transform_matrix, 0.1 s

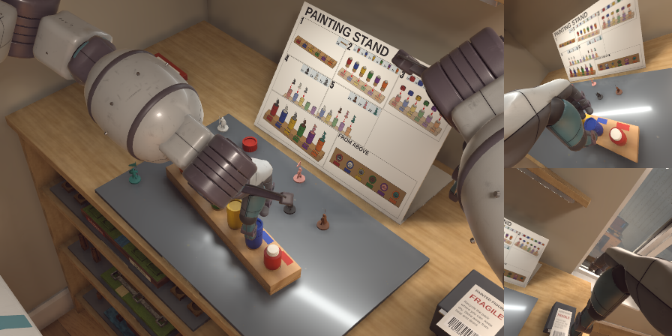R 705 -207 401, 12 1 -99, 99 -10 12, 119, tips 21 -14 152, 30 130 154, 6 130 155. L 562 120 110, 0 -2 -100, -79 -61 1, 37, tips 22 -29 153, 34 -87 155, 9 -87 155. Camera 55 -473 997, 46 55 -70, 76 -64 0
right matrix: 0.101 0.987 0.124 0.705 0.995 -0.103 0.007 -0.207 0.020 0.122 -0.992 0.401; gripper: 0.119; thumb: 0.021 -0.014 0.152; index: 0.030 0.130 0.154; middle: 0.006 0.130 0.155
left matrix: 0.608 -0.794 0.004 0.562 -0.794 -0.608 -0.023 0.120 0.021 0.011 -1.000 0.110; gripper: 0.037; thumb: 0.022 -0.029 0.153; index: 0.034 -0.087 0.155; middle: 0.009 -0.087 0.155

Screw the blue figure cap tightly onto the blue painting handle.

right matrix: 0.101 0.987 0.123 0.705 0.995 -0.103 0.008 -0.207 0.020 0.122 -0.992 0.400
left matrix: 0.870 -0.494 -0.007 0.561 -0.494 -0.870 -0.001 0.119 -0.005 0.004 -1.000 0.105; gripper: 0.038; thumb: 0.021 -0.029 0.153
